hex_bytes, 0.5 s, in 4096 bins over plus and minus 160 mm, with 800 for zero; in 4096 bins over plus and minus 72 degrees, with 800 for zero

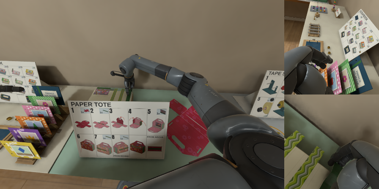R -100 495 507, -2 93 -38, 6 38 92, 53, tips 17 14 124, 27 83 125, 6 83 124, -13 40 63. L -452 218 213, 9 72 69, 97 -23 11, 96, tips 17 13 122, 29 -106 123, 6 -107 125, -18 -107 121. Base. Head -16 46. Camera 563, 0 72 69, 100 0 0

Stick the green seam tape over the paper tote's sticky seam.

7FC8417BB8008008009307FD8108007F97C28008007B98018017FF84D800800800800800800000800800800800800800800800800800800800800800800800800
